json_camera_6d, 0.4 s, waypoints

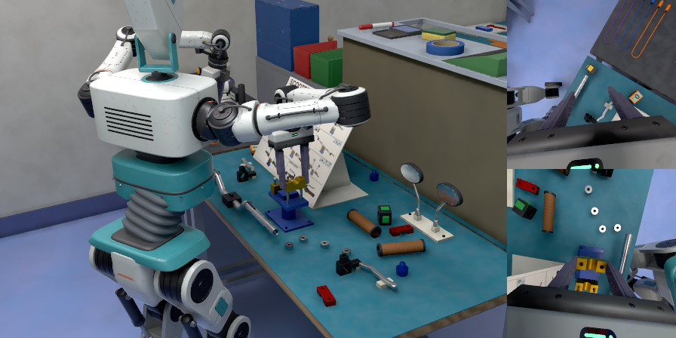R 121 39 1797, 9 94 33, -90 22 -38, 65. L -154 -214 2162, -17 84 51, 45 -39 80, 81. Base. Camera 930, -5 -91 -41
{"right": {"position": [0.121, 0.039, 1.797], "rotation": [0.426, 0.262, -0.866, -0.900, 0.219, -0.377], "gripper": 0.065}, "left": {"position": [-0.154, -0.214, 2.162], "rotation": [-0.876, -0.368, 0.311, 0.449, -0.391, 0.803], "gripper": 0.081}, "base": [0.000, 0.000, 0.000]}

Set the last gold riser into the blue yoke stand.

{"right": {"position": [0.121, 0.040, 1.799], "rotation": [0.426, 0.261, -0.866, -0.900, 0.219, -0.377], "gripper": 0.055}, "left": {"position": [-0.154, -0.214, 2.162], "rotation": [-0.876, -0.368, 0.311, 0.449, -0.391, 0.803], "gripper": 0.081}, "base": [0.000, 0.000, 0.000]}
